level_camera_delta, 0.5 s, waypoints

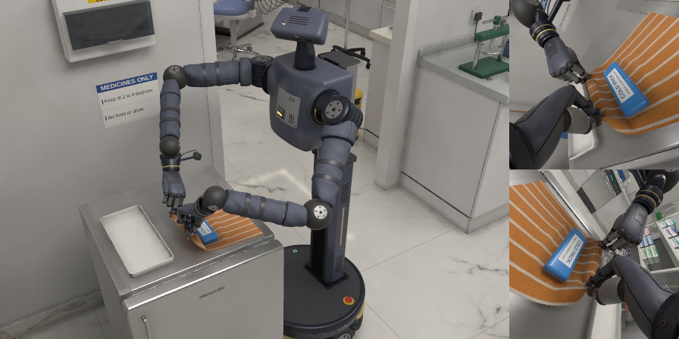R -308 1108 1417, -26 95 -16, 44 -3 -90, 0, tips 14 39 125, 22 49 125, 5 48 126, -10 42 56, -22 42 51. L -238 1104 1296, -27 95 -14, 55 3 -84, 0, tips 14 -39 125, 24 -48 125, 6 -49 126, -10 -42 56, -22 -41 51. Base. Camera 1174, -1 55 83, 100 3 0

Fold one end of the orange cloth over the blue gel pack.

R524492516483500529501t503524490i498488494m500489493r500500500l501499501 L526491512483500530501t503474489i496511495m499512493r499499499l500500500 B500500500
